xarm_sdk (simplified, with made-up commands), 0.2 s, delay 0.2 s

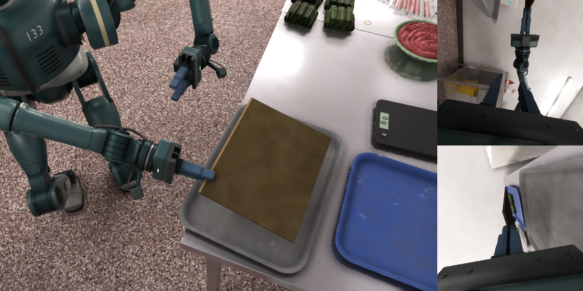R 582 310 138, 62 76 -18, -14 -12 -98, 3. L 293 340 114, 68 -73 2, -2 1 100, 35. Camera 943 154 833, -51 25 -83, 42 91 2
right.set_servo_cartesian([582.2, 309.6, 138.3, -100.6, 2.1, -39.4])
right.set_gripper_position(23)
left.set_servo_cartesian([293.3, 340.1, 113.7, 89.0, -0.6, 42.8])
left.set_gripper_position(272)

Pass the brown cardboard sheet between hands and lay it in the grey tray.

right.set_servo_cartesian([582.4, 309.5, 99.0, -100.4, 2.2, -39.4])
right.set_gripper_position(0)
left.set_servo_cartesian([293.4, 340.1, 74.9, 89.0, -0.6, 42.8])
